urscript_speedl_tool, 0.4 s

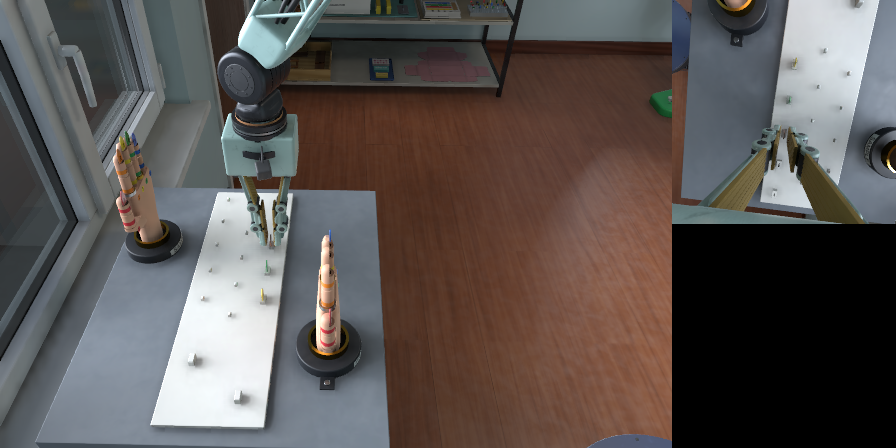R -124 713 758, -1 100 -1, -100 -1 1, 14. Base. Camera 1544, 0 67 74, 100 -1 0

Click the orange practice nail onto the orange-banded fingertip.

speedl(in_tool([0.000, 0.000, -0.001, 0.00, 0.00, 0.00]), a=5)
rq_move(255)
set_base([0.000, 0.000, 0.000])
